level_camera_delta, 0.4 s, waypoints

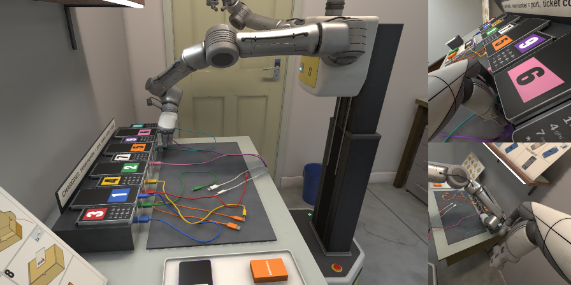R 23 -32 1288, 13 98 -12, -71 0 -70, 12, tips 16 31 122, 18 71 124, 7 47 80, -11 44 71. L -202 462 946, -12 99 -9, -8 8 99, 11, tips 17 -32 122, 18 -71 124, 7 -47 73, -11 -45 64. Base. Camera 487, 0 41 91, 100 0 0

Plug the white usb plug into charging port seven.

R499500500500500500499t500499500i500500500m500500500r500500500 L507481502500500499502t500502500i500500500m500500507r500501507 B500500500
